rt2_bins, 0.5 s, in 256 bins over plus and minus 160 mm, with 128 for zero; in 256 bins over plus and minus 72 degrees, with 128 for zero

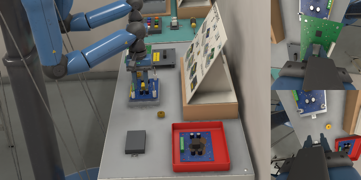R 359 -55 142, 0 0 -100, 100 4 0, 31. L 320 273 141, 0 1 -100, -100 -4 0, 23. Base. Camera 568 -1592 987, -13 86 -49, 99 10 -9

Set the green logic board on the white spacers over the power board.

0 128 128 128 128 128 128 172 148 35 128 128 128 128 255 128 128 128
